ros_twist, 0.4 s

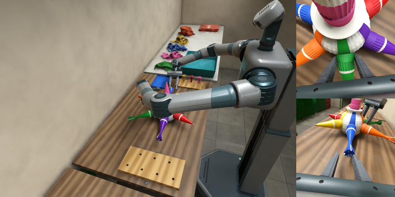R 575 -277 66, -13 87 -48, 99 15 0, 44. L 631 78 67, -20 -14 -97, -62 79 1, 56. Base. Camera 284 1013 930, 31 -75 -59, -94 -34 -5

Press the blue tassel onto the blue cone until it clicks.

right_twist: {linear: {x: 0.010, y: -0.056, z: 0.000}, angular: {x: 0.00, y: 0.00, z: 0.00}}
right_gripper: {position: 0.044}
left_twist: {linear: {x: 0.000, y: 0.001, z: 0.000}, angular: {x: 0.00, y: 0.00, z: 0.00}}
left_gripper: {position: 0.049}
cmd_vel: {linear: {x: 0.000, y: 0.000}, angular: {z: 0.003}}
